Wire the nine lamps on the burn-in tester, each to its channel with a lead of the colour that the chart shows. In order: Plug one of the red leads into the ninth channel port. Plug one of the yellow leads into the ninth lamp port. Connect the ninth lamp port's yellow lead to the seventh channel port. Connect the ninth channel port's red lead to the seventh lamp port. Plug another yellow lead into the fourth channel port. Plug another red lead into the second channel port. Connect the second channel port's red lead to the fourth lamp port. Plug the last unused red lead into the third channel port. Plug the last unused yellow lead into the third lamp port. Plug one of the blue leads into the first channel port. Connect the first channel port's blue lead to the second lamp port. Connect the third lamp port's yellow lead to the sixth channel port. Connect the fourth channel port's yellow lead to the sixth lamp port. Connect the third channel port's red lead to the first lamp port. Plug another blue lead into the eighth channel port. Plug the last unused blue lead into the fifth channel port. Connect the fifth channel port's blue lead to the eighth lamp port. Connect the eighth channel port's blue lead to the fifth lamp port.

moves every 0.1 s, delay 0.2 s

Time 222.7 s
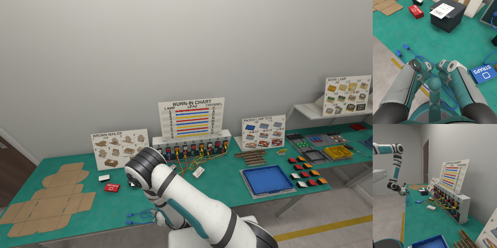C540 R455728330441562552576564510020t500483647i516495647m509513646r512483593l485495647e472591310

R492493515500528500500
R493493512501532499500
R494493512501533499500
R497495513500533500500
R502498512500533500500
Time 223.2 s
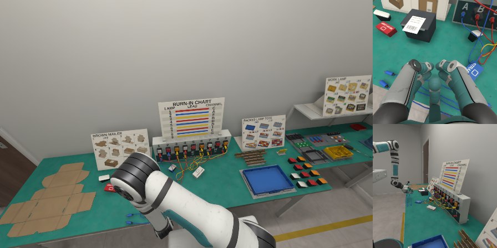C540 R452725341473562574572564474020t500483646i516495647m509513646r512483593l485495647e467584295

R507501507500533500500
R511504500500533499500
R513506495500533499500
R513507493500533499500
R514507494500533500500
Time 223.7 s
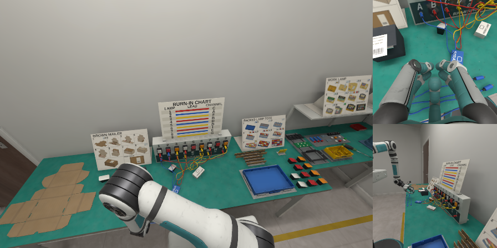C540 R457726343524562575540564435020t500483646i516495647m509513646r512483593l485495647e464587290

R513507494500533500500
R513507494499533499500
R514507494499532499500
R514506495500532500500
R514506495500532500500
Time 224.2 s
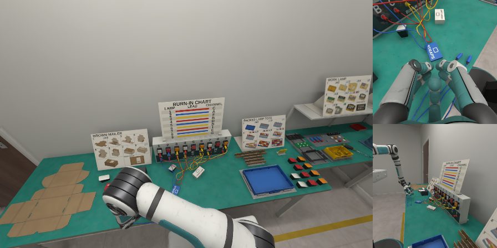C540 R465730340563562548496564423020t500483646i516495647m509513646r512483593l485495647e462596295

R513506496500530499500
R512505496500526499500
R515506494500515500500
R518507492500505501500
R514505493500501500500
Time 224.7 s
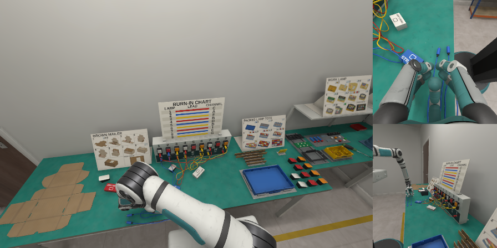C540 R472734336577561518465564431020t500483646i516495647m509513646r512483593l485495647e464604304

hold
hold
hold
hold
hold
hold
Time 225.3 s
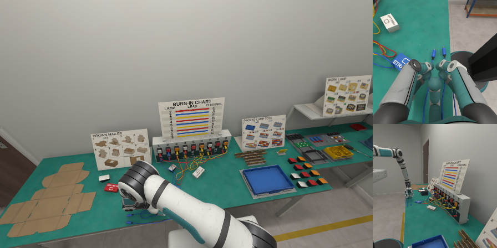C540 R475735335577561517465564432020t500483646i516495647m509513646r512483593l485495647e464604305

R510502503500499501500
R520507506500498501500
R528511509500497500500
R531513509500496500500
R526518507
R518522505
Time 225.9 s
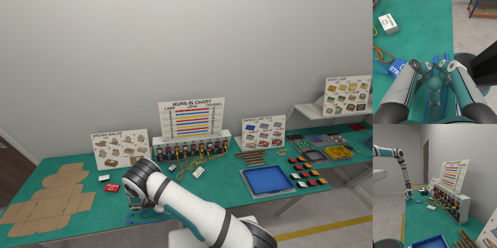C540 R485740339576562520467563430020t500483646i516495647m509513646r512483593l485495647e467605309

R510520503
R505515500
R502507499
R502502499l499501500
Rm499503502l497504501
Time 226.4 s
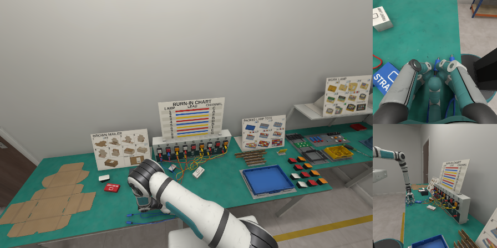C540 R490749340576561521468564430019t500483646i516495647m510511646r512483593l486493646e467612312

Rm499505503l495505501
Rm493496499l505507499
Rm488491492l512508493
Rm489492492
Rm494496496l504505496
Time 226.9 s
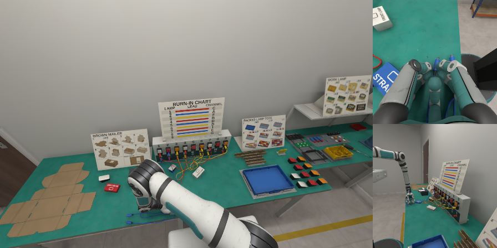C540 R490749341576562521468564430015t500483646i516495647m506507645r512483593l491496645e467612312

Rl503506497
Rm494497497l502506498
Rm495497497
hold
hold
hold
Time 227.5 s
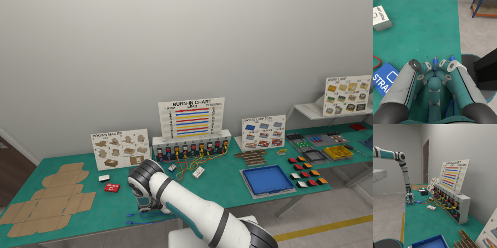C540 R490749340576562521468564430015t500483646i516495647m505507644r512483593l491497644e467612312

Rm492488490l514505490
hold
Rl513505491
Rm490491492l511506492
Rm490492492
hold
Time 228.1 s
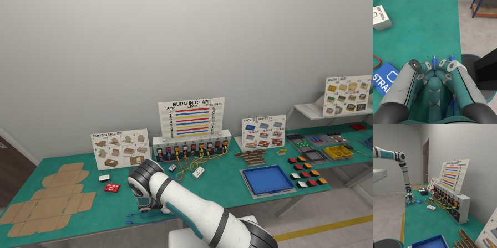C540 R490749340576562521468563430014t500483647i516495647m506505643r512483593l492496643e467612312

hold
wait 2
R500488499
R500477500
R506469505500497501500
R517466511500493500500
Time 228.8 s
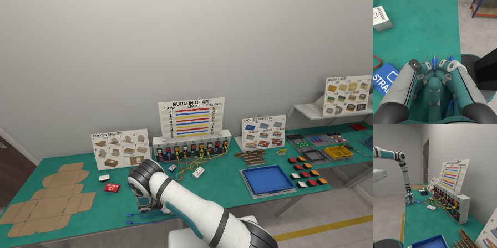C540 R490746340576562521468563430014t500483647i516495647m506505643r512483593l492496643e468608312

R529469518500486500500
R538474523500480500500
R542478525500476500500
R543479525501475500500
R541481524501476500500
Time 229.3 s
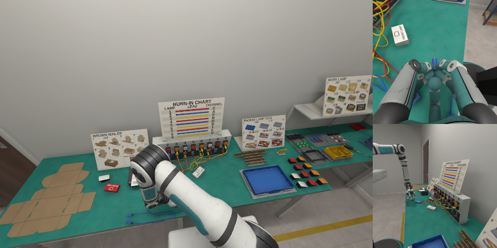C540 R505729352566563541488563423014t500483647i516495647m506505643r512483593l492496643e476589316

R539483523500478499500
R538487523500479499500
R538490524501479500500
R538492524501479501500
R537493524500480501500
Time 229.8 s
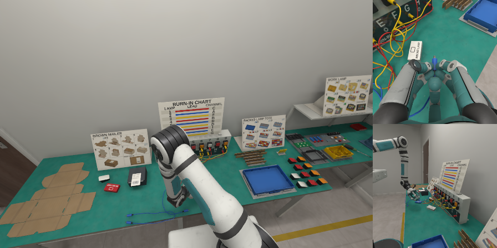C540 R525721365545563564520562424014t500483647i516495647m506505643r512483593l492496643e495580328

R536494523500480500500
R535494523501480500500
R534494523501481501500
R534494523501481501500
R535495526501481501500
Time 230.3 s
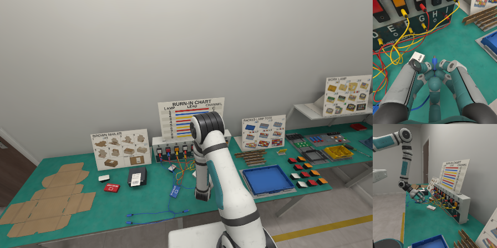C540 R542718378519563575545562436014t500483647i516495647m506505643r512483593l492496643e529577341

R536495529500480500500
R534497533500480500500
R530501539500481501500
R524504543500487500500
R519506544
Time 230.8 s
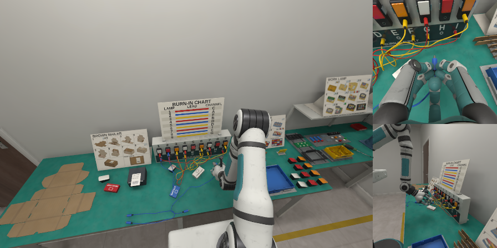C540 R557717393494563577563563453014t500483647i516495647m506505643r512483593l492496643e561576339

R512506538
R509504529
R506501517
hold
hold
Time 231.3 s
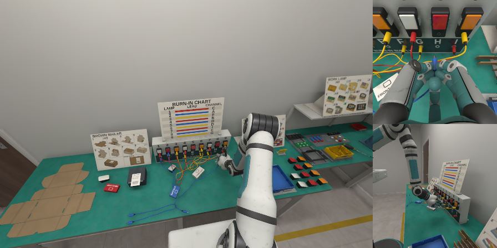C540 R564720413488564576566562459014t500483647i516495647m506505643r512483593l492496643e564582340

R500499499
hold
hold
hold
hold
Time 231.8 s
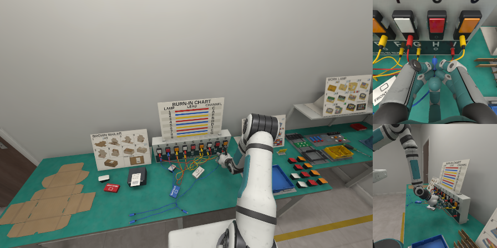C540 R565720413488564576566562459014t500483647i516495647m506505643r512483593l492496643e564582341

hold
R499499499
hold
hold
R500500500
R500503506
